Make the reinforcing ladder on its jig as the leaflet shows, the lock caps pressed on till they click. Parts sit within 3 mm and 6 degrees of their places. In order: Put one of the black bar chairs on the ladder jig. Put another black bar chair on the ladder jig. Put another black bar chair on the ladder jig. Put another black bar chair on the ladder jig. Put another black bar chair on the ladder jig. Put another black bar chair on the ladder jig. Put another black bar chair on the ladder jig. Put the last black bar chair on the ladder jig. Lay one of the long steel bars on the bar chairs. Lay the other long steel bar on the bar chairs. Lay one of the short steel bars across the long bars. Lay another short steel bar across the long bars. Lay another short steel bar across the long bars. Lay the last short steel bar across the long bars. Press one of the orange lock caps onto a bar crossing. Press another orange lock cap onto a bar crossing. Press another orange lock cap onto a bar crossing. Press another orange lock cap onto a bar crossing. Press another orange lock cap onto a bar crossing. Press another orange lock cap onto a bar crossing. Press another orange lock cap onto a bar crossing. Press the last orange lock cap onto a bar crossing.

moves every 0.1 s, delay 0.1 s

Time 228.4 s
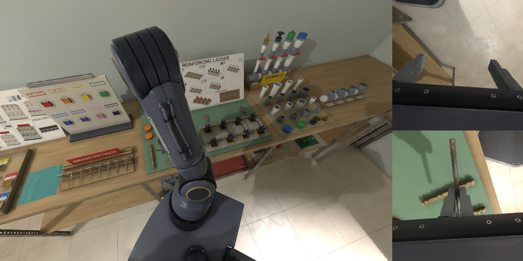C554 R475666339499600499488499401007e483534313 L388623185500600500460500408110e458533169 E434554

R531500519500520499500
R531499519501520499500
R530499519501520500500
R531500519500520500500
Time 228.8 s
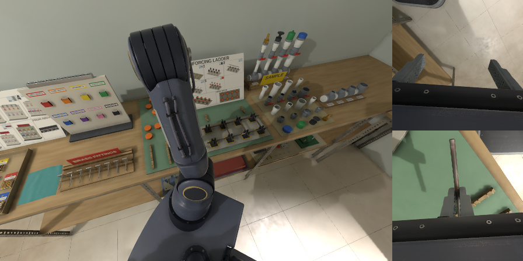C554 R487665347500600500460500408007e488534318 L388623185500600500460500408110e458533169 E434554

R531500519500520500500
R531500519500520499500
R531500519500520499500
R531500519500520500500
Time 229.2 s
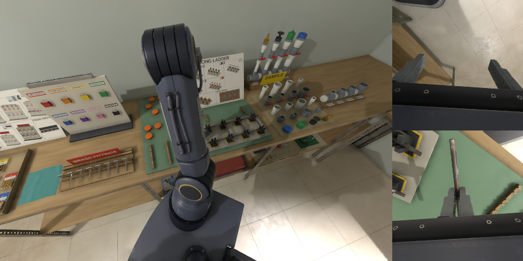C554 R499666355500600500435500424007e490536324 L388623185500600500460500408110e458533169 E434554

R530500519500520500500
R530501519500520500500
R530503518501520499500e496512520
R530504518501520500500e496513521
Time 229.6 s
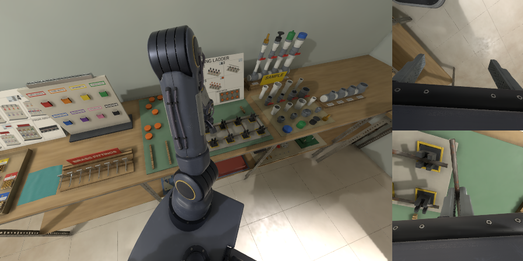C554 R512666363500600500416500446007e491540331 L388623185500600500460500408110e458533169 E434554

R529504518500519500500e498515522
R528505517500518500500
R521504512500513500500
hold
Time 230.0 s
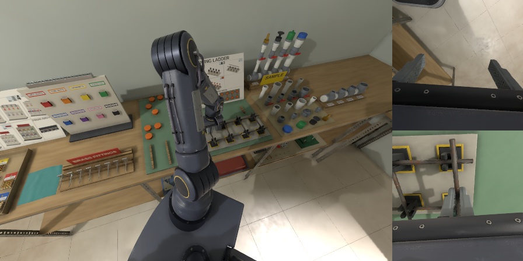C554 R522668370500600500405500468007e490546339 L388622185500600500460500408110e458533169 E434554

R503500501501502500500
hold
R500499499500500500500
R501501500
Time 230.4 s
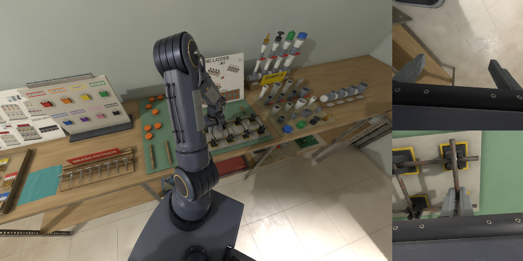C554 R523669371500600500405500470007e491546340 L388623185500600500460500408110e458533169 E434554

R501505499
R500509499
R500510499
R500509499
